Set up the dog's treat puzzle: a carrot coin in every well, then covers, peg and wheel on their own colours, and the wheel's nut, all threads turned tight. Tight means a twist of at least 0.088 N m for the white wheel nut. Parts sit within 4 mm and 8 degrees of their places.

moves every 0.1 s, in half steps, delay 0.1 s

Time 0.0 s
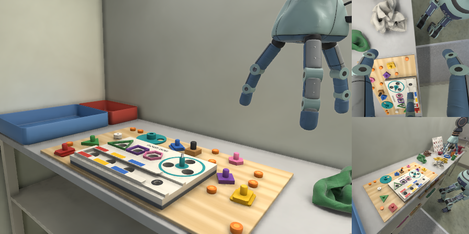C514 R545517342501600500403501476142t500418647i571541647m429541647e532437257

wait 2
B501502498
B503505496
B505508493
B506510491
B507512489
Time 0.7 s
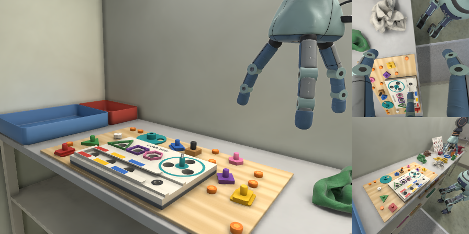C514 R544517343501600500403501478142t500418647i571541647m429541647e528437258

B508514488
B509516486
B511518484
B512520481
B514523479
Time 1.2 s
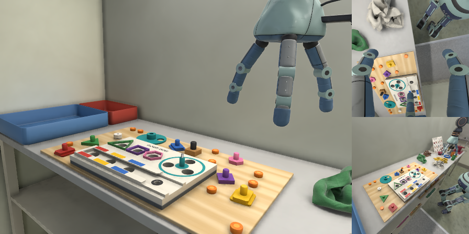C514 R539517345501600500402501483142t500418647i571541647m429541647e521437261

B515525478
B516526477
B516527475
B518529473
B519531472
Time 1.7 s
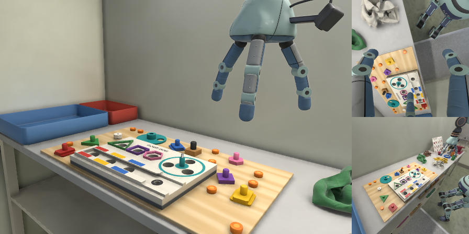C514 R531517350501600500400501492142t500418647i571541647m429541647e503437269

B520533471
B521534470
B521535469
B522536467
B523537466
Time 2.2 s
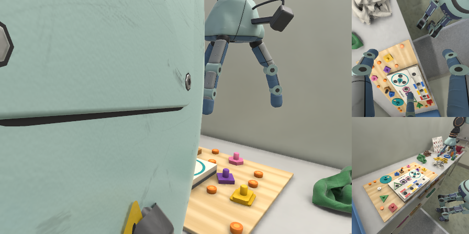C514 R522517356501600500400501503142t500418647i571541647m429541647e488437277

B523538465
B524538465
B524539465
B524539465
B525540464
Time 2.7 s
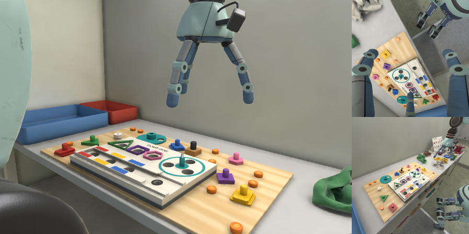C514 R512517365501600500401501516142t500418647i571541647m429541647e468437291

B525540463
B525540464
B524539465
B524539464
B524539464
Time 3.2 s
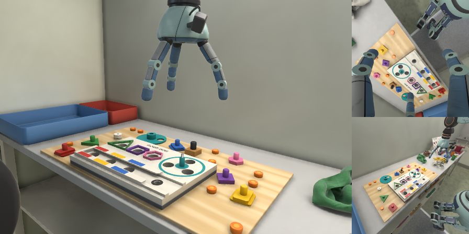C514 R503517376501600500404501529142t500418647i571541647m429541647e450437308

B524539465
B523538466
B523537466
B522536467
B521535469
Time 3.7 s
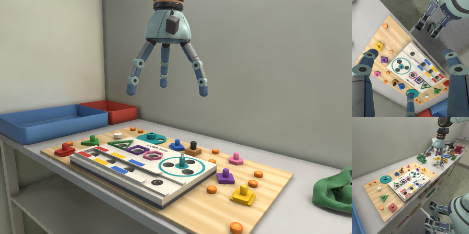C514 R496517387501600500409501541142t500418647i571541647m429541647e434437327

B521534470
B520532470
B519531472
B518530473
B517528475
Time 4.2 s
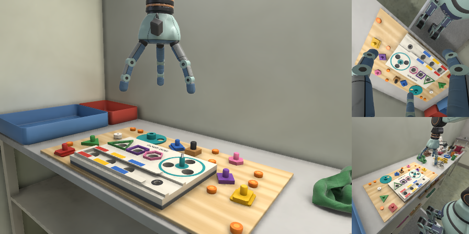C514 R492517397501600500414501551142t500418647i571541647m429541647e423437344

B516526476
B514524478
B513522480
B512520482
B511518484
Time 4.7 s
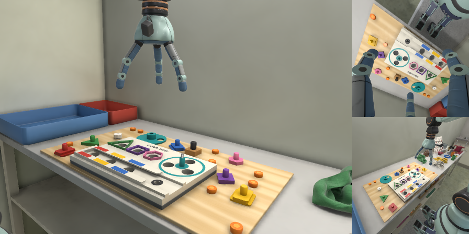C514 R489517405501600500419501558142t500418647i571541647m429541647e416437359

B510516486
B508514487
B507512489
B506510492
B504507494
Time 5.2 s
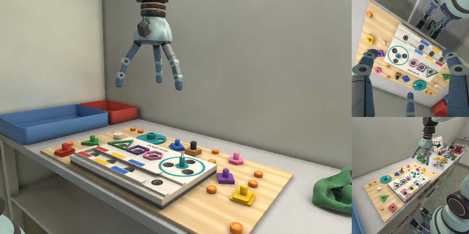C514 R487517410501600500422501562142t500418647i571541647m429541647e412437368

B502505496
B501502498
hold
hold
hold
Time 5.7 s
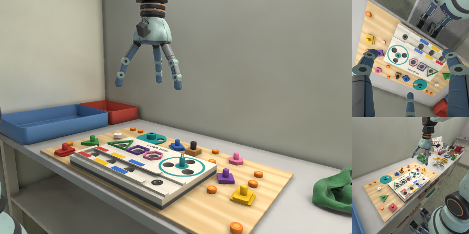C514 R487517411501600500422501563142t500418647i571541647m429541647e411437370

hold
R510502497500502500500t500507500i494497500m506497500
R523506492500506500500t500512500i490494500m510494500
R537526487500508500500t500511500i490494500m510494500
R547550483500508500500t500509499i491495499m509495499
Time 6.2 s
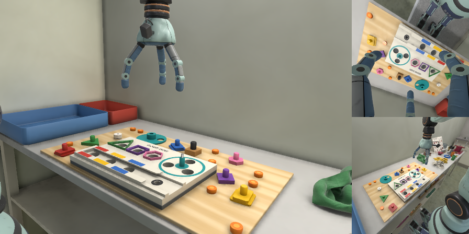C514 R491518409501600500424501565129t500427647i563536647m437536647e413437371

R553570482500508500500t500506500i491495500m509495500
R560578480500508500500t500505500i490495500m510495500
R562580478500508500500t500505500i490494500m510494500
R562580478500508498500t500507500i490494500m510494500
R562580478500508498500t500508500i490494500m510494500
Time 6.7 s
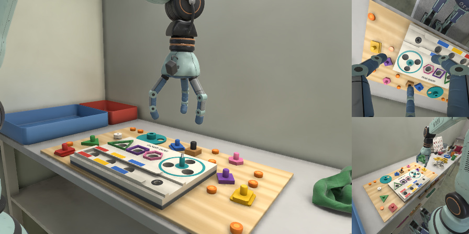C514 R508540403500600500430500571097t500439647i547527647m453527647e432442379

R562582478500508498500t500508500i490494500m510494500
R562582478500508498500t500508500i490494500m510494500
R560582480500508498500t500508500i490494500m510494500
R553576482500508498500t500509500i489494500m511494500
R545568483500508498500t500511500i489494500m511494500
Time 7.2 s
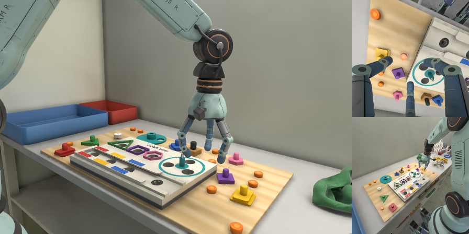C514 R522560398500600500435500576069t500450647i534520647m466520647e448450382

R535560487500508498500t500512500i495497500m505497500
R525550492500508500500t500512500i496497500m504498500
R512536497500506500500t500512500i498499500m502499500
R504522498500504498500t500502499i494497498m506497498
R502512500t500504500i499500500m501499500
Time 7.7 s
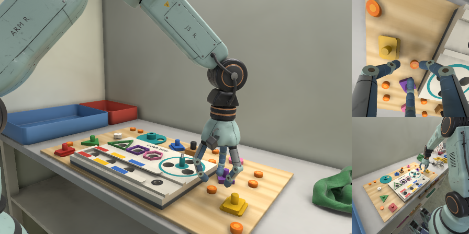C514 R529574395500600500440500580044t500468647i525514647m475515647e461458383

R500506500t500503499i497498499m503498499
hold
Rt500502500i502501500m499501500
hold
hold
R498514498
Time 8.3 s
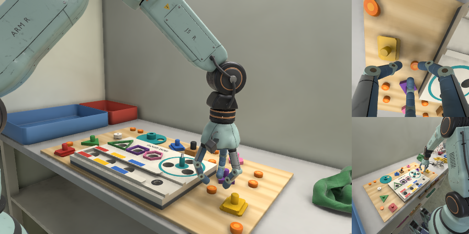C514 R529575395500600500440500580039t500472646i524514646m477514646e461458383

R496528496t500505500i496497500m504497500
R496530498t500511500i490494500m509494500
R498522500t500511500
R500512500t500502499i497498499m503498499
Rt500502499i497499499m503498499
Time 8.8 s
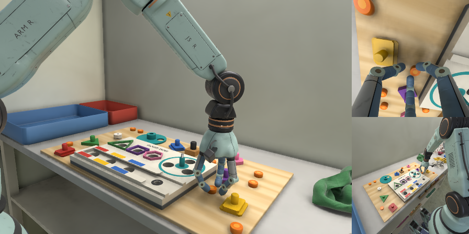C514 R529580395500600500440500580024t500481647i518510646m483510646e463460384

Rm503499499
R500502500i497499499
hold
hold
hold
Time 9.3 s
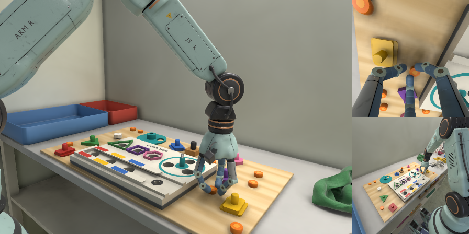C514 R529581395500600500440500580021t500483646i517509646m483508646e464460384

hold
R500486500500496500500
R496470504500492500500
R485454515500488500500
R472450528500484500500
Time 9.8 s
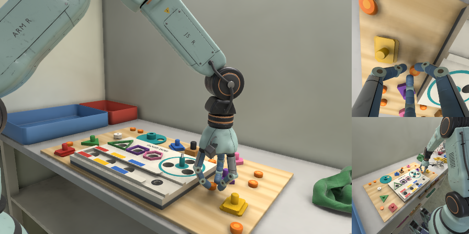C514 R528577395500600500437500578021t500483646i517509646m483508646e462459384

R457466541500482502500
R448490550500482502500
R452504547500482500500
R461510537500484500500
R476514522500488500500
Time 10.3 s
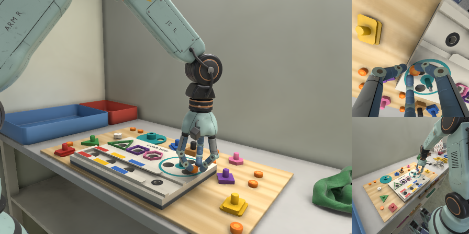C514 R517571407500600500425500566021t500483646i517509646m483508646e452453386

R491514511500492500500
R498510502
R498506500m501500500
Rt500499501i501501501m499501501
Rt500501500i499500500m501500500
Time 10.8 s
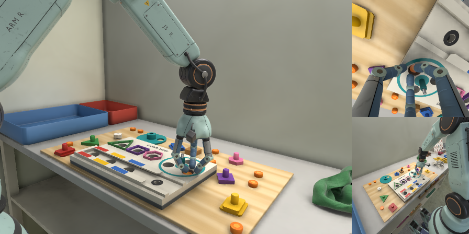C514 R514574409500600500422500562018t500483646i515508645m486508645e452453388

hold
Rt500501501i499499501m500500501
R502498500500498500500t500501500i499499500m502499500
R504486500t500501499m502499499
R512476499t500499500i501501500m499500500
R536476495t500496501i504502501m496502501
R565484493t500491501i508504501m491505501
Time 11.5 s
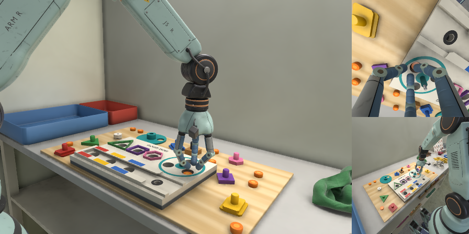C514 R516571409500600500421500562017t500484646i515508646m487508646e451453387

R587494492t500489501i509505501m490506501
R599500493
R601504491i504503500
R599504491m498501500
R589508493
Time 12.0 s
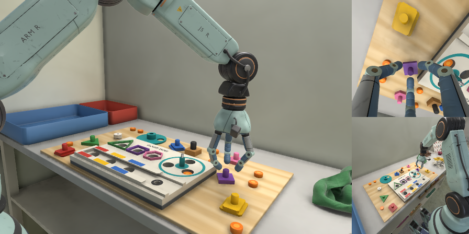C514 R541570406499600500421500562040t500472647i524514647m476514647e465463387

R581512492
R565518495
R546520497
R526520498
R510518499
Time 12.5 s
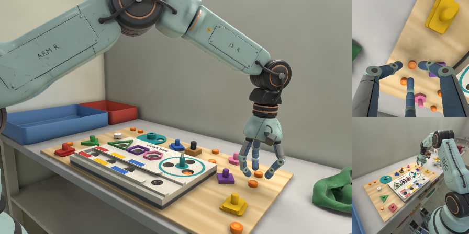C514 R558574405500600500421500562041t500472647i524514647m476514647e479478387

R502510500
R500506500
hold
hold
hold
R500512500
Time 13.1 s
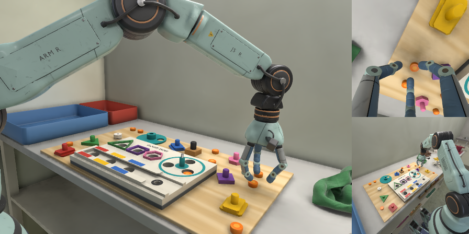C514 R559576405500600500421500562041t500472647i524514647m476514647e480480387

R502526498t500507500i495497500m506497500
R502530498t500503499i498499499m502499499
R500522500t500504499i496497499m505497499
Rt500506500i496497500m504497500
R500504500t500505500i497498500m503498500
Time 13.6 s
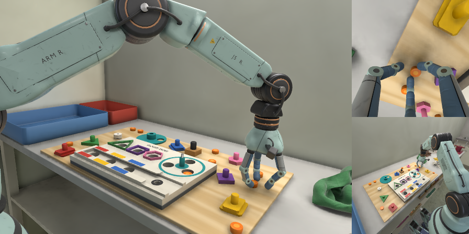C514 R559582405500600500421500562032t500477646i521512646m480512646e482482387

Rt500505500i497498500m504498500
Rt500501499i499500499m502499499
Rt500502499i497499499m503498499
hold
Rm503499499
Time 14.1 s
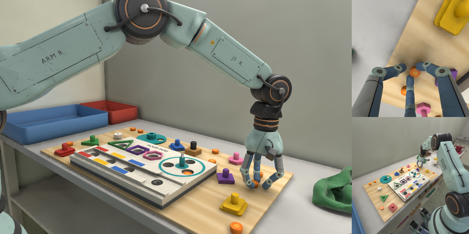C514 R559582404500600500421500562024t500482646i519510646m482510646e482482387

hold
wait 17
R500498500
R498484500
R492466501
R471452506
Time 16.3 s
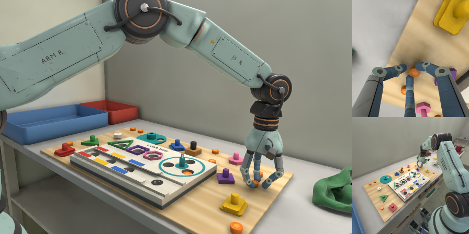C514 R559581404500600500421500562023t500483646i519510646m482509646e481481387

R449448512
R426454521
R410464525
R402472525
R400474525
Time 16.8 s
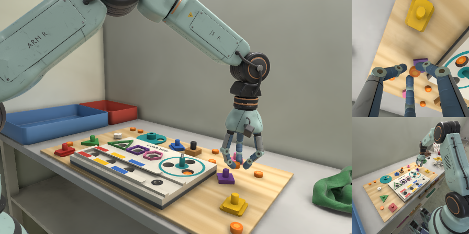C514 R544569409501600500421501562023t500483646i519510646m482509646e468466388

R400476527
R400478527
R398482527
R400490525
R412510522
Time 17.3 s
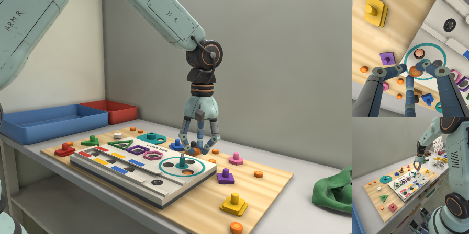C514 R514562417501600500421501562023t500483646i519510646m482509646e445449387

R432532519
R459548511
R484550505
R496540502
R500526500
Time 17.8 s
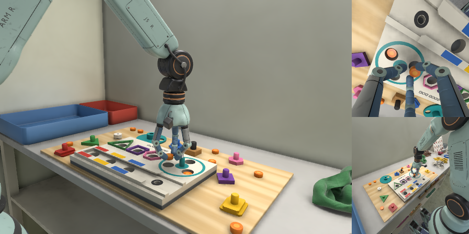C514 R501571420501600500421501562023t500483646i519510646m482509646e443449389

R500512500
R500506500
hold
hold
hold
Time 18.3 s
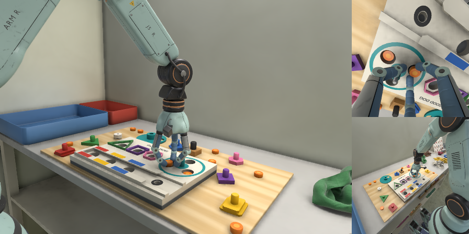C514 R501575420500600500421500562023t500483646i519510646m482509646e445451390

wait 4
Rt500499500i498500499m502500499
Rt500495501i501501500m499502500
Rt500492501i503503500m496504500
Rt500492501i504503501m496504501
Rm496503500
Rm498501500
hold
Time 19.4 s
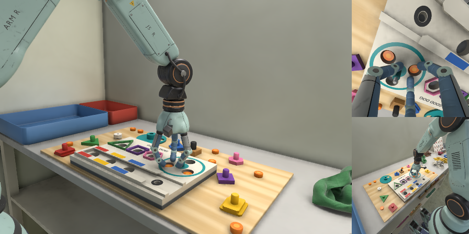C514 R501575420500600500421500562036t500474647i523513647m478513647e445451390

hold
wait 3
R500482500498506500500
R502462496496514500500t500498500i502501500m498501500
R511446481494522500500
R523442460492528501500
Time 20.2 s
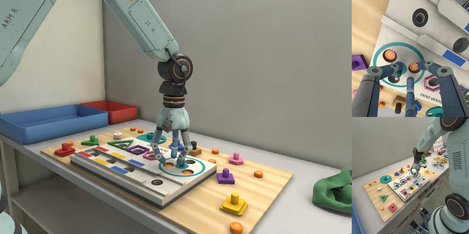C514 R501571420500600499424501565038t500473647i523513647m477513646e443449389

R535460434490532501500
R547482413490532499500
R553502406490532497500
R553514404490532497500
R553518404488532497500
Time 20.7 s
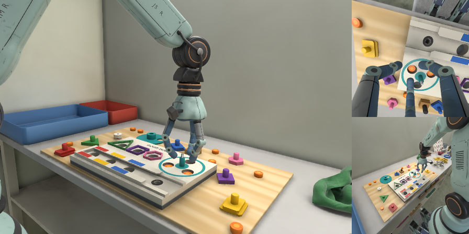C514 R511562401499600491446507584041t500472647i525514647m475514647e444448384

R553518404488532495500
R551518405488532495500
R551518405488532493500
R551520411488532493500
R546520419488532493500
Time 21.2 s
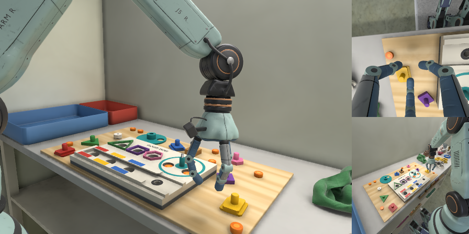C514 R525567375499598482474517595041t500472647i525514647m475514647e456453379

R537524435488532493500
R526528452489530491500
R514528471490522493500
R507520490494516496500
R502512498
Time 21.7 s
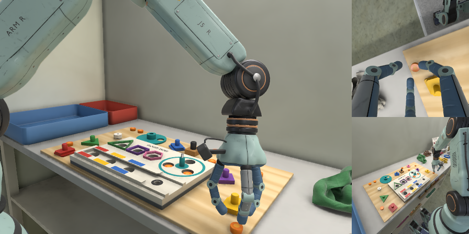C514 R533574358498596474502526596041t500472647i525514647m475514647e465459376

R500506500498502498500
hold
hold
hold
R500512500
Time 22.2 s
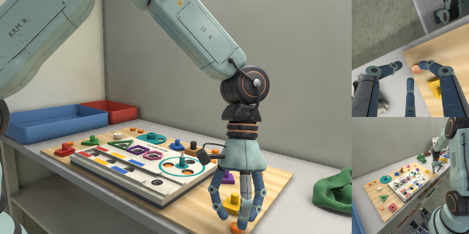C514 R534575358498596472506528596041t500472647i525514647m475514647e466460376

R500524498t500507500i494497500m505497500
R502528498t500512500i489494500m510494500
R502522500t500502499i497499499m502499499
R500512500t500504498i495497498m505497498
Rt500503499i497499499m502499499
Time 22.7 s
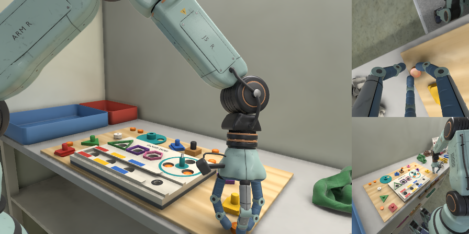C514 R534580358498596472506528596026t500480647i518510647m481510647e469462376

Rt500505499i495497499m504498499
Rt500503500m504499500
hold
hold
hold
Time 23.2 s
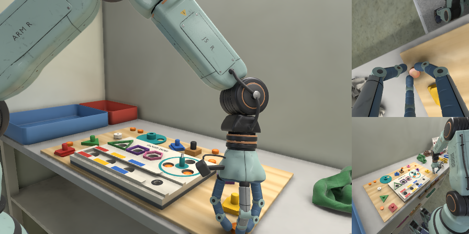C514 R534581358499596472506528596022t500483646i518508646m481509646e469463376

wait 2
R500498500
R498484502500504500500
R494468506502508500500
R474458520502514500500
R453456537500518500500i496500499
